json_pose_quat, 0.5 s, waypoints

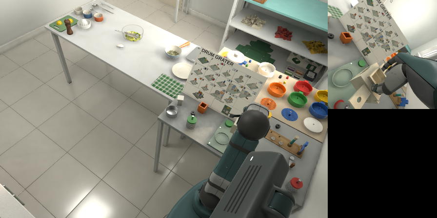R 209 -498 1093, -10 -5 -99, 41 -91 0, 31, tips 16 15 124, 16 77 125, 6 45 62. Base. Camera 3 425 2150, 41 -48 -78, -69 -72 7
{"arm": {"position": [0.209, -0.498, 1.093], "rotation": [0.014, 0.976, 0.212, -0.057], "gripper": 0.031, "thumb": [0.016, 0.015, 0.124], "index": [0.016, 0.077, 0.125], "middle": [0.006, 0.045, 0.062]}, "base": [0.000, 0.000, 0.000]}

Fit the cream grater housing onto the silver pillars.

{"arm": {"position": [0.181, -0.497, 1.032], "rotation": [0.007, 0.983, 0.177, -0.050], "gripper": 0.016, "thumb": [0.018, 0.040, 0.119], "index": [0.018, 0.053, 0.120]}}
